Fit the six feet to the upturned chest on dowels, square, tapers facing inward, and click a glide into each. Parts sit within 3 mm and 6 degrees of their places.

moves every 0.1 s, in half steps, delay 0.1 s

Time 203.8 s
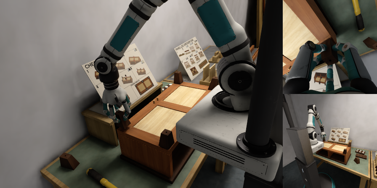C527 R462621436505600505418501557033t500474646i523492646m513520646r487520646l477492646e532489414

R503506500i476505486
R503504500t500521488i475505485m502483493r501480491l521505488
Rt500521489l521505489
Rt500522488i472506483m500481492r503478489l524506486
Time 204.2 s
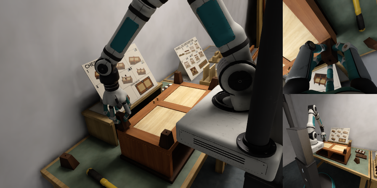C527 R462622436505600505418501557033t500473646i523492646m513520645r487519646l477492646e531490414

Rt500523487i470507480m498479490r504476487l527507484
R503504500t500530481i465509475m494474486r508471483l532509479
R503512500t500536474i458512464m488467477r514465473l540511469
R503522500t500537473i457512463m488466476r514464472l541512467
R503528500t500534476
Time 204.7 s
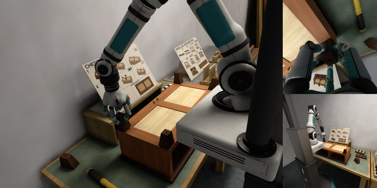C527 R462624436505600505418501557032t500474646i522493646m512520645r488519645l477492645e530490415

R503530500i457512463
R503528500m489466477
R503526500t500532479i459514465m478467469r523466467l539514467
hold
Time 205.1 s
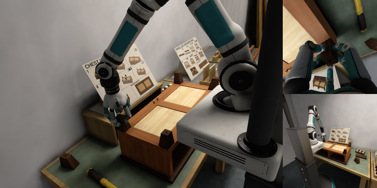C527 R462625436505600505418501557031t500474645i522493645m511520644r488519645l477492645e528491415

R503524500
R501514502
R501504502i459512467m484466471l539512469
R501496502
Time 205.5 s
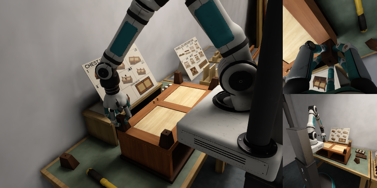C527 R462625435506600505418502557030t500475645i522494645m507521644r492520644l477493645e529491415

R501492502
hold
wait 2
Rt500517492i476507486m491481488r511480487l522507487
Rt500501500i499500500m500499500r500499500l501500500
